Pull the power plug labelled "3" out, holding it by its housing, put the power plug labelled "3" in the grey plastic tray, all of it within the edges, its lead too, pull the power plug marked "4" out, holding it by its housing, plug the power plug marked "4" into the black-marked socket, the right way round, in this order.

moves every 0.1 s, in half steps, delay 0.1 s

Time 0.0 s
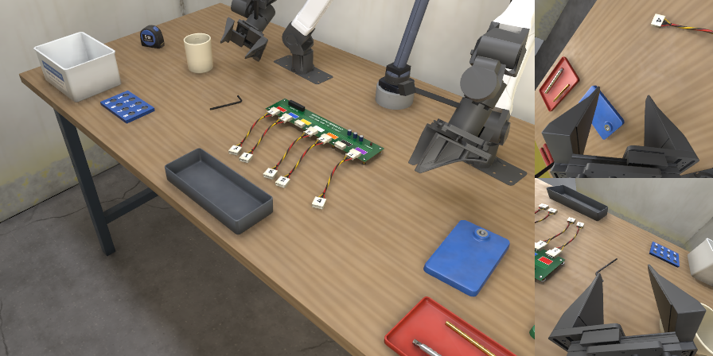C539 R473653573451538421416454530075 L565655444455584469509539592075

hold
R503500494504492504500
R511500485513480509500
R513498480519470512500
R513496477522466515500
R512498478522468515500
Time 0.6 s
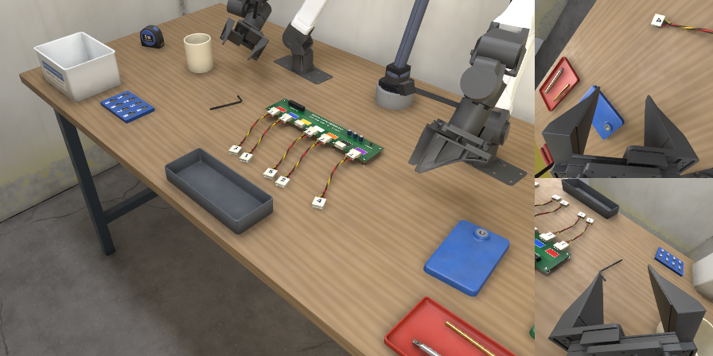C539 R476653570461542418416448513075 L565655444455584469509539592075

R512502478522468515500
R510502480520468513500
R510502480520468513495
R510502480520468513500
R512504478522468515496
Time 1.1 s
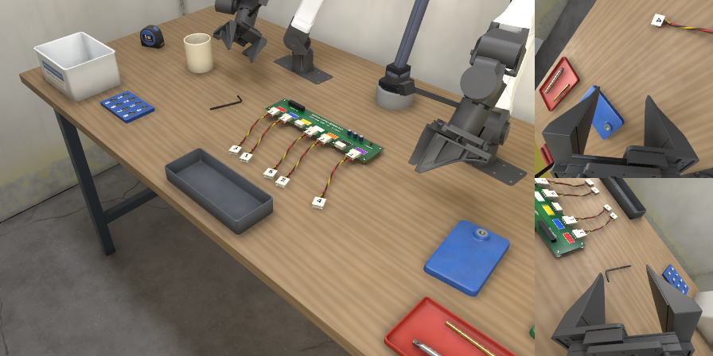C539 R480654565479552417424438481070 L565655444455584469509539592075

R512504478520468516500
R515504478520468516497
R512504478520468516500
R512504478519468515497
R512504478520468513500
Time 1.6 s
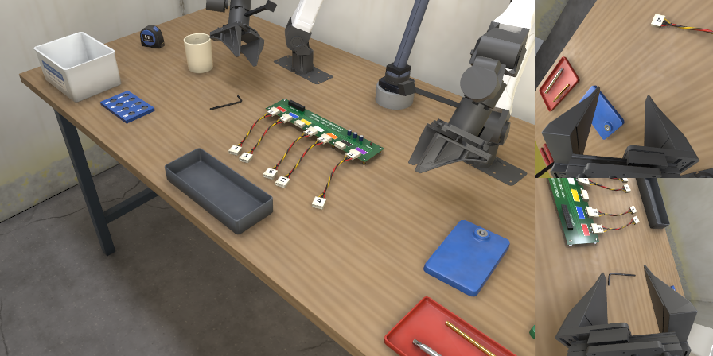C539 R484655559494564423441436451060 L565655444455584469509539592075

R513506480522468515496
R510506480520468516500
R510508480520468516497
R510508480519468515500
R512510478519468515497
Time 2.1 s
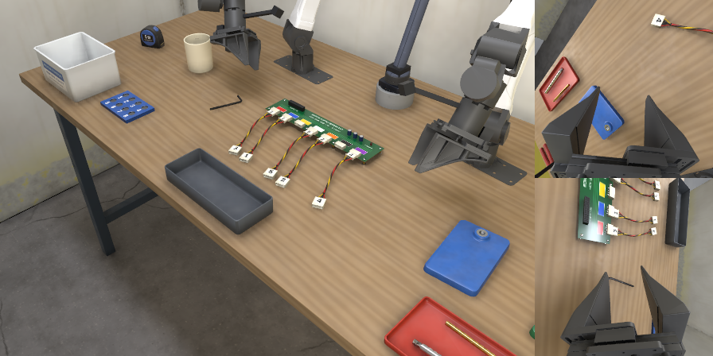C539 R488657554507577436469441425053 L565655444455584469509539592075

R512510478519468515500
R512510478520466516497
R510508480520466516500
R510510480520468516496
R512512478519468515500
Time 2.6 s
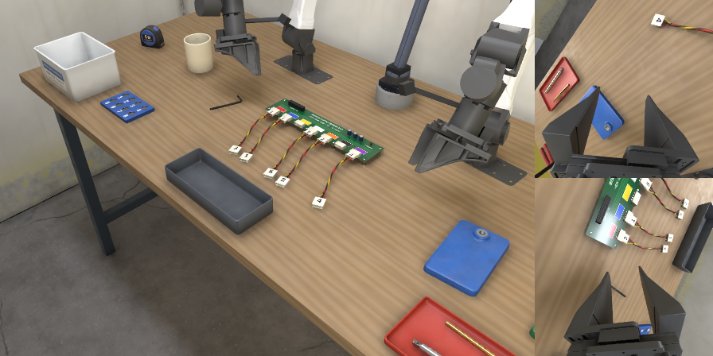C539 R491659550512586451496451413043 L565655444455584469509539592075

R512512478520468513497
R509512478520466513500
R509514478520466516500
R510514480520466516500
R513516480519466515500
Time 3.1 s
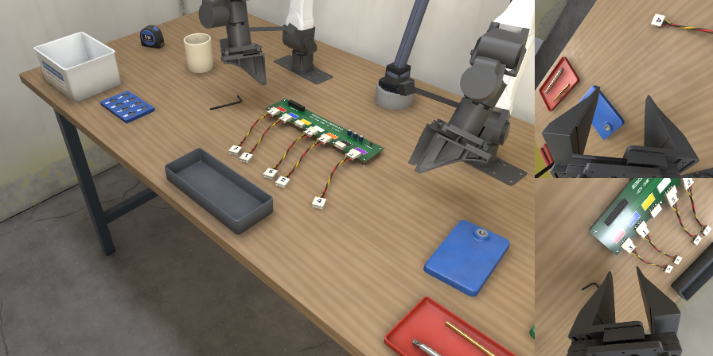C539 R494663545513595470526468409040 L565655444455584469509539592075

R512516478519468515500
R512516478519468515497
R512516478519466515500
R510518480520466513500
R512518481520466513500
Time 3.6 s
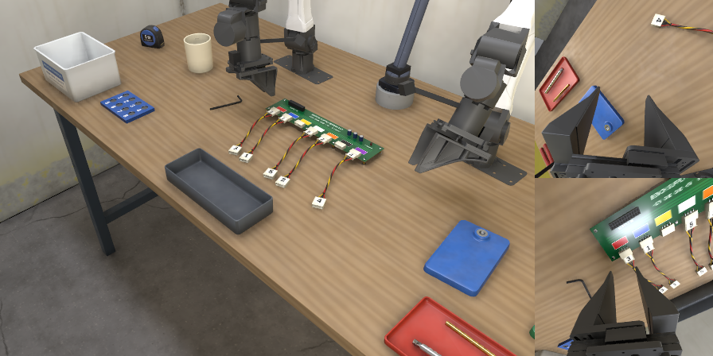C539 R497667540507599488553486416037 L565655444455584469509539592075

R512518478519466515500
R509512484515474511500
R504506490
R501502496
R500502497501498501500
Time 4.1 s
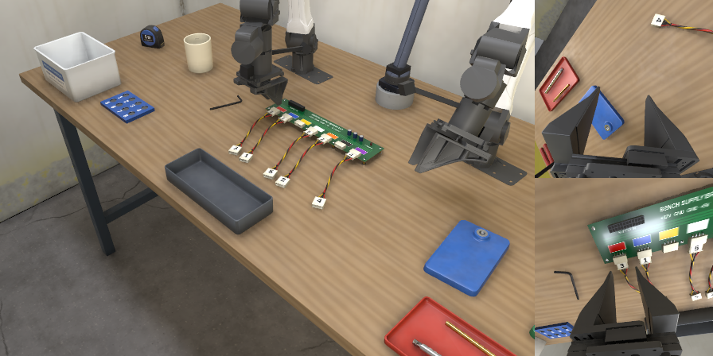C539 R500670537500600500569500427037 L565655444455584469509539592075

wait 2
R494512497501498499500
R487528493503496497500
R487540493505492494500
R490546502507492493500
R493542505505496494500
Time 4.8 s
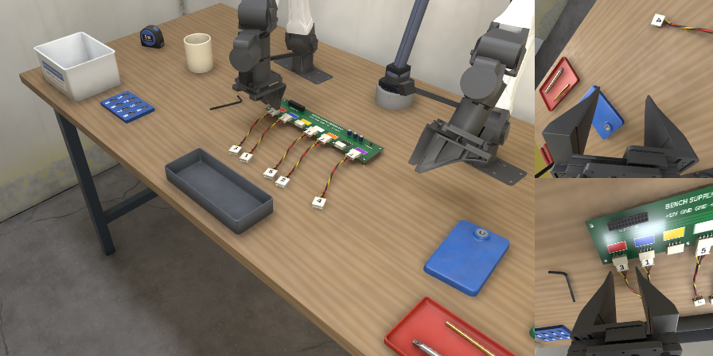C539 R498674536502600502571500429037 L565655444455584469509539592075

R496536502503498497500
R497526500
hold
hold
hold
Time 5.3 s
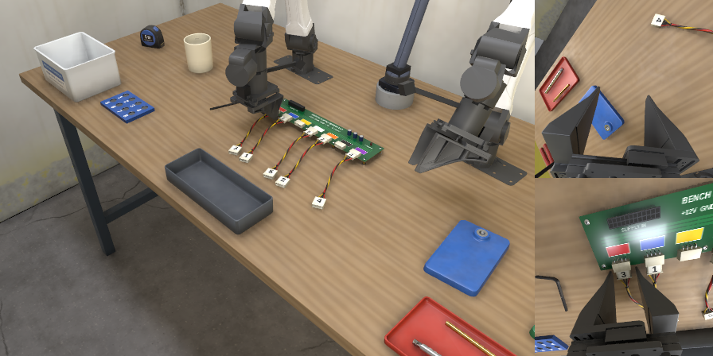C539 R497680536503600504572500431037 L565655444455584469509539592075

R502508504503500497463
hold
hold
hold
R497504497499498501500
R483502471489490509500
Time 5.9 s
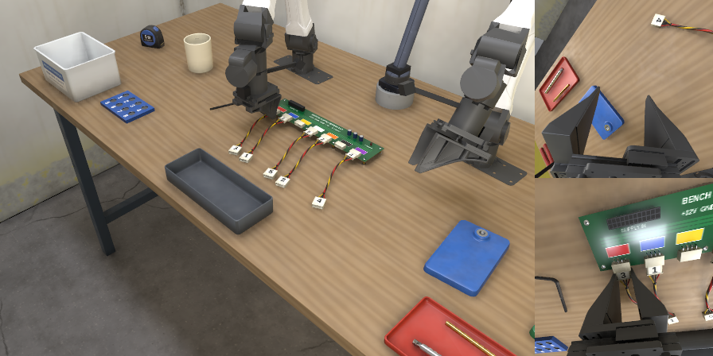C539 R497680536504600504572500431021 L565655444455584469509539592075

R465496443477488517500
R444488424467498524500
R424480405457510531500
R405472385448520539500
R384462363437526548500
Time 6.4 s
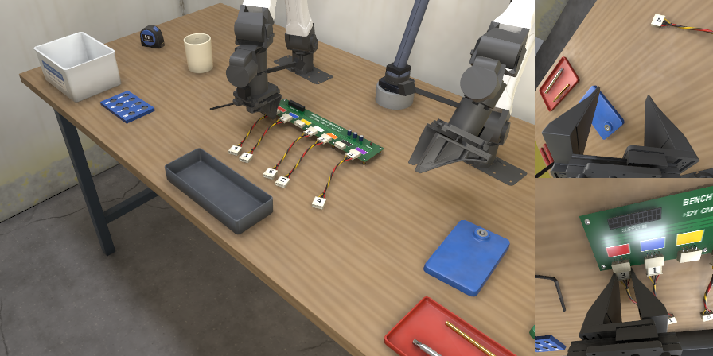C539 R496680535502600504572501430021 L565655443455584469508539592075

R363452333426516557500
R343442304416502567500
R330430283410494577500
R316420271403496582500
R310412276399512581500
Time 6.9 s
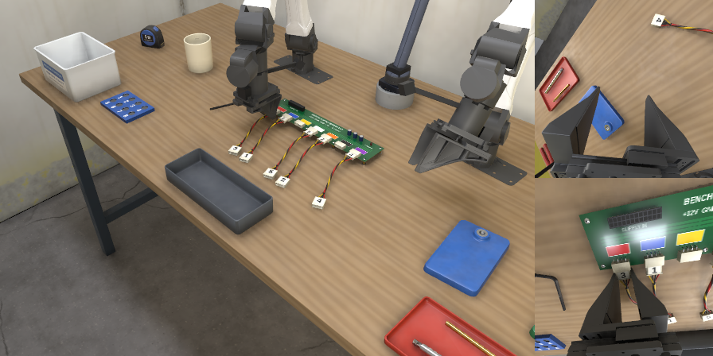C539 R496680535501600503574501433021 L565655444455584469509539592075

R305408280397526579500
R304406282396536578500
R305408280396534578500
R311412277400518579500
R320420280406502579500
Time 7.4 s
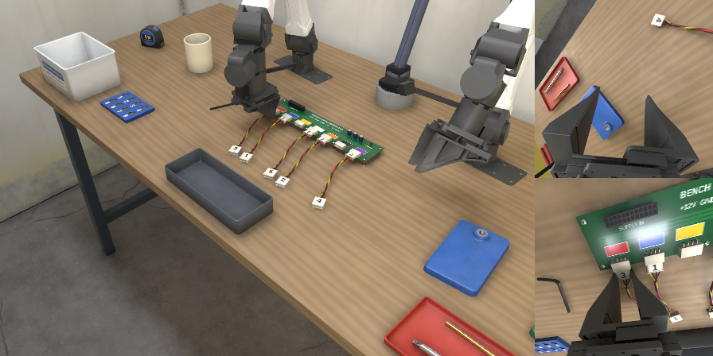C539 R496680535502600503569501427021 L565655444455584469509539592075

R337432296415490574500
R356446316425490567500
R373454345434504557500
R387462369441516546500
R389462373
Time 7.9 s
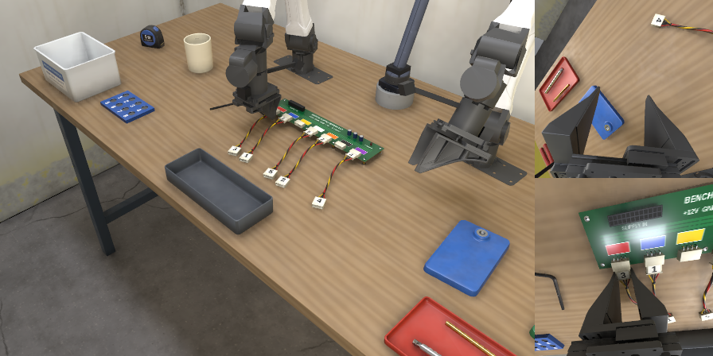C539 R496680535502600503574500432021 L565655444455584469508539592075

R390464372443512548500
hold
hold
R371452351431520554500
R351440331422528561500
R333430303412520572500
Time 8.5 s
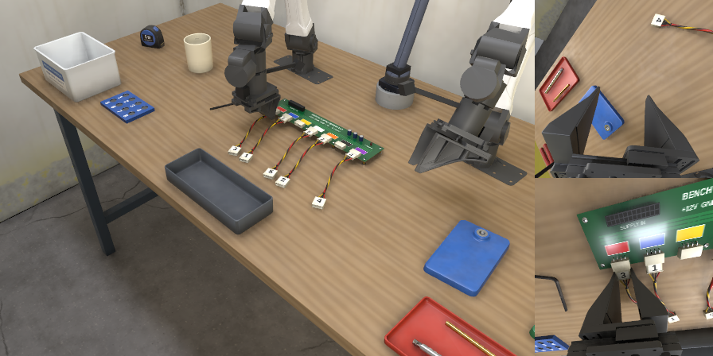C539 R496680535502600503570501429021 L565655444455584469509539592075

R320420280406504579500
R318418275406494582500
R322420279407494580500
R364428334426508557500
R446462453470518518500
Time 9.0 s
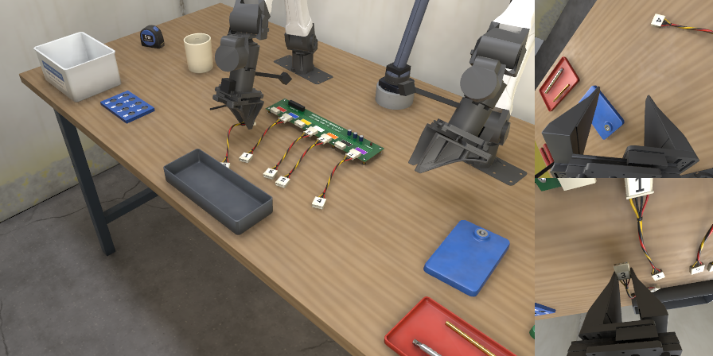C539 R479674513477593473574498432021 L565655444455584469508539592075

R489494506494522497500
R506508520502520491500
R519518526511504491500
R529524527517484494500
R531524526520476494500
